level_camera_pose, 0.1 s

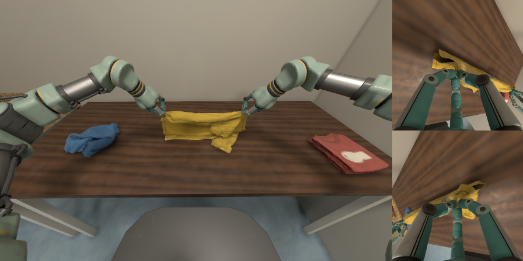R 225 324 516, -36 84 40, 39 53 -75, 1, tips 0 -9 145, 8 5 147, -6 4 145. L -153 324 517, 36 84 40, 40 -53 75, 2, tips 0 5 147, 8 -7 147, -6 -8 145. Base. Head 0 40. Camera 1292, 0 65 76, 100 0 0
R556581379464584540539553425001t500500500i500500500m500500500 L462581379536584540540447575002t500500500i500500500m500500500 B500500500 E500500

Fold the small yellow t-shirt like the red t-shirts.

R556581389464581547538559428041t500529479i461478461m533481467 L462581389535581547538442572044t500468476i462523462m532524466
